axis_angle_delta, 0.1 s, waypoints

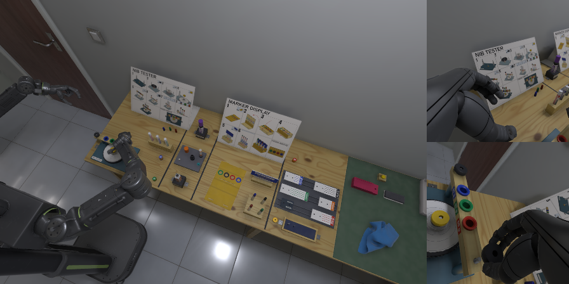R 549 -113 157, 0 1 -100, 71 70 1, 22, tips 12 20 104, 20 55 105, 4 54 105, -8 36 47, -18 35 43. L 611 155 350, -17 -62 -76, -97 26 0, 41, tips 13 -13 105, 20 -66 106, 5 -66 105, -9 -34 55, -18 -32 50. Base. Camera 165 -775 1382, 41 16 -90, 36 -93 0

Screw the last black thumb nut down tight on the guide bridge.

right position: -0.1 0.0 -0.3; rotation: -0.17 0.98 -0.02 0.4; gripper: 0.7; thumb: 0.3 2.2 -0.7; index: -0.2 -1.2 -0.4; middle: 0.0 -0.9 -0.3; ring: 0.0 -0.1 0.1; little: 0.1 -0.1 0.1
left position: 0.0 0.0 0.0; gripper: 4.2; thumb: 0.0 0.1 0.0; index: 0.0 0.0 0.0; middle: 0.0 0.0 0.0; ring: 0.0 0.0 0.0; little: 0.0 0.0 0.0
base: 0.0 0.0 0.0
